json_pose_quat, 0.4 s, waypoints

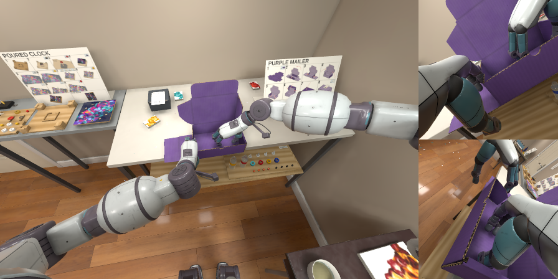R 601 -124 875, 19 4 -98, -7 100 2, 50, tips 22 21 153, 30 91 155, 6 92 155. L 526 45 880, 37 2 -93, -93 -5 -37, 78, tips 21 -9 153, 29 -107 155, 6 -108 154. Base. Head -4 53. Camera 135 -5 1512, 61 -4 -79, -7 -100 0
{"right": {"position": [0.601, -0.124, 0.875], "rotation": [0.097, -0.034, 0.995, 0.015], "gripper": 0.050, "thumb": [0.022, 0.021, 0.153], "index": [0.030, 0.091, 0.155], "middle": [0.006, 0.092, 0.155]}, "left": {"position": [0.526, 0.045, 0.880], "rotation": [0.135, -0.713, 0.676, -0.131], "gripper": 0.078, "thumb": [0.021, -0.009, 0.153], "index": [0.029, -0.107, 0.155], "middle": [0.006, -0.108, 0.154]}, "base": [0.000, 0.000, 0.000], "head": [-0.071, 0.921]}

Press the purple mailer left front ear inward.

{"right": {"position": [0.603, -0.127, 0.861], "rotation": [0.097, -0.032, 0.995, 0.008], "gripper": 0.029, "thumb": [0.022, 0.031, 0.152], "index": [0.030, 0.087, 0.154], "middle": [0.006, 0.089, 0.154]}, "left": {"position": [0.534, 0.031, 0.887], "rotation": [0.104, -0.721, 0.677, -0.102], "gripper": 0.064, "thumb": [0.022, -0.016, 0.153], "index": [0.030, -0.099, 0.154], "middle": [0.006, -0.099, 0.154]}}
